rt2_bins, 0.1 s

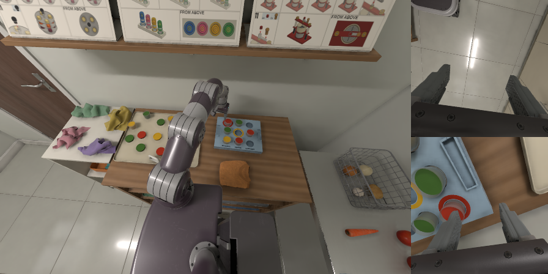R -104 -716 99, -4 -11 -99, 96 -30 0, 64. L 321 432 192, 0 0 -100, 0 100 0, 94. Base. Head -86 57. Camera -56 -70 840, 4 -54 -84, -100 -7 0

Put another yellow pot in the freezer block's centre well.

0 148 128 128 129 128 137 82 128 128 128 128 128 128 0 128 128 128 128 128
